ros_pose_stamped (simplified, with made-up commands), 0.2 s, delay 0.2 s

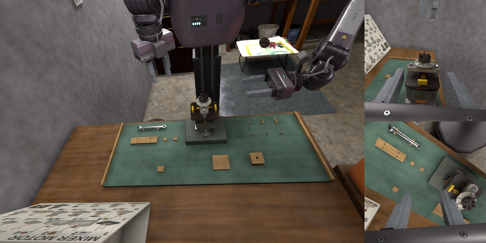R 402 -157 319, 0 0 -100, -63 78 0, 42. L 394 122 240, 3 -100 -8, -100 -3 0, 62. Base. Camera 879 -22 623, -66 -13 -74, -6 99 -13
right_pose: {position: {x: 0.4016, y: -0.1567, z: 0.3187}, orientation: {x: -0.335, y: 0.942, z: -0.002, w: 0.001}}
right_gripper: {position: 0.0417}
left_pose: {position: {x: 0.3938, y: 0.1218, z: 0.2402}, orientation: {x: 0.527, y: -0.514, z: 0.486, w: 0.472}}
left_gripper: {position: 0.0616}
base: {forward: 0.0000, left: 0.0000, turn_left: 0.000}

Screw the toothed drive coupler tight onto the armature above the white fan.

finished: true
